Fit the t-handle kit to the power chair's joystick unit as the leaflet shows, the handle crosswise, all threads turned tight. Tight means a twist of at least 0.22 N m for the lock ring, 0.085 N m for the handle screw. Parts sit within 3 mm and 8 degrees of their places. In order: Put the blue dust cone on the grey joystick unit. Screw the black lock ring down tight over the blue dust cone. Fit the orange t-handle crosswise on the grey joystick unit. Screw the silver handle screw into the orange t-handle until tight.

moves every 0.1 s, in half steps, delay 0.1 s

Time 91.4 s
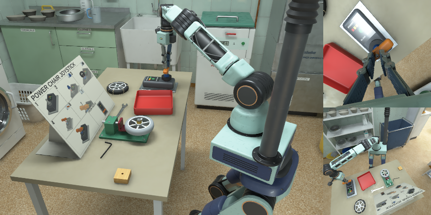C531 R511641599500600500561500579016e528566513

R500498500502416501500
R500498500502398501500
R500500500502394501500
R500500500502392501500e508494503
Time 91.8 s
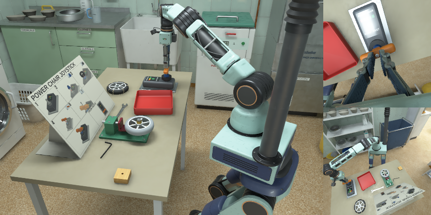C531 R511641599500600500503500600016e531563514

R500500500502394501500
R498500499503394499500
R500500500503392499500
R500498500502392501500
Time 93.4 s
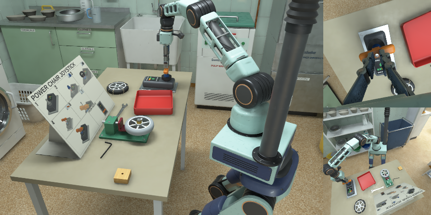C531 R511641599500600500505500400016e544557519

R500500500502392501500
R500500500502394501500
R500502500502394501500
R500502500503394499500
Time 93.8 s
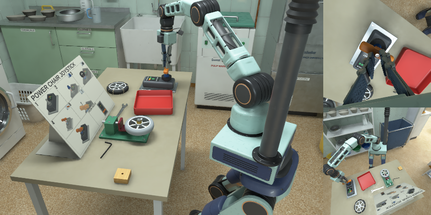C531 R511641599500600500576500435016e548556521

R500500500503402499500
R500500500502438501484e503498502
R500500500500480500500
R498500499
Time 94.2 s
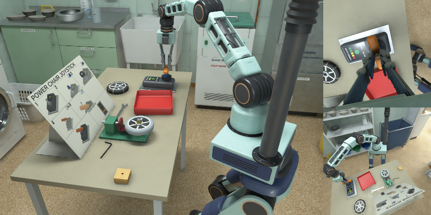C531 R511641599500600500599500486010e550556521

hold
hold
hold
R498500499499524502500
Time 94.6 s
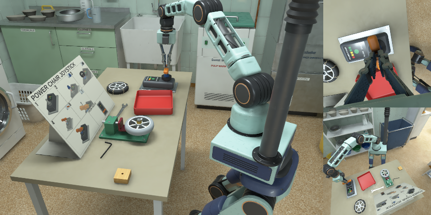C531 R511641599500600500599500486008e549556521

R498500499499566502500
R498500499498596499500
R498500499498604499500
R498500499498606499500
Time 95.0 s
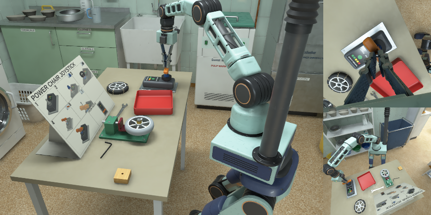C531 R511641599500600500579500438008e547556520

R498500499497608501500
R498500499497606501500
R498500499498604499500
R498500499498606499500
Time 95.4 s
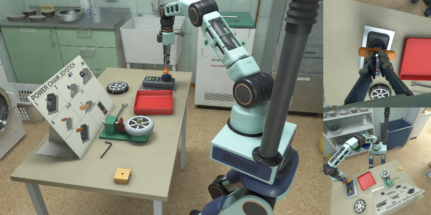C531 R511641599500600500510500401008e544557518

R498500499498608499500
R498500499497606501500
R498500499497606501500e478510492
R498500499497606501500
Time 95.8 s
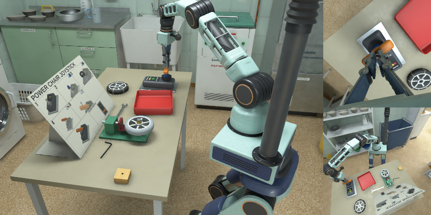C531 R511641599500600500435500424008e540558517

R498500499498606499500
R498500499498606499500
R498500499498606499500
R498502499497606501500
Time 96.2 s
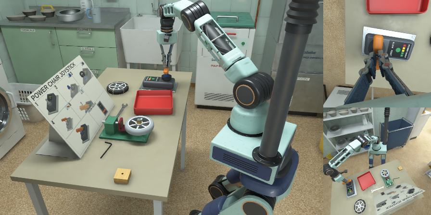C531 R511641599500600500400500494008e536560515

R498500499497606501500
R498500499498606499500
R498500499498606499500
R500500500498606499500e482514495
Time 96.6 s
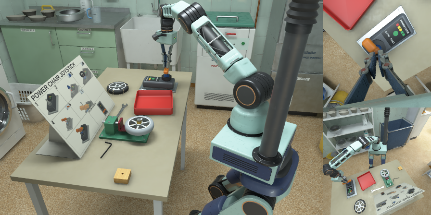C531 R511641599500600500427500568008e533562514

R500500500498606499500
R500500500498606499500
R500500500498606499500
R500500500498606499500
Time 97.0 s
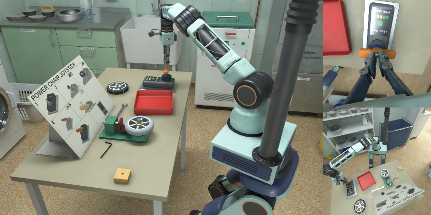C531 R511641599500600500498500600008e530564514

R500500500498606499500
R500500500498582499500
R500500500500540500500
hold
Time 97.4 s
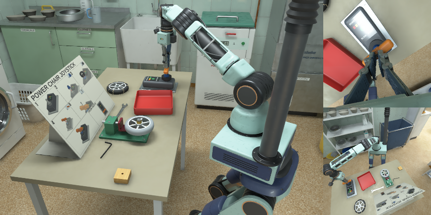C531 R511641599500600500560500580008e528566513

hold
R500500500500500500510
R500500500500500500508
hold
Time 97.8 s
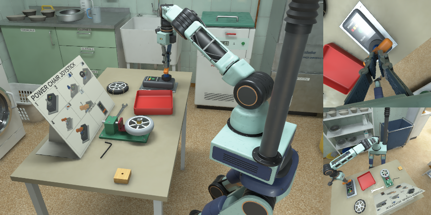C531 R511641599500600500562500579012e528565513

hold
R502502501500492500500
R500500500500454500500e501502503
R500498500500416500500
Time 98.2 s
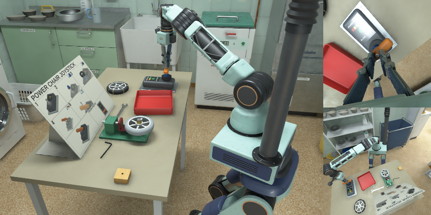C531 R511641599500600500556500583016e529566513

R500498500502398501500
R500498500502394501500
R500500500502394501500
R499500502502394501500
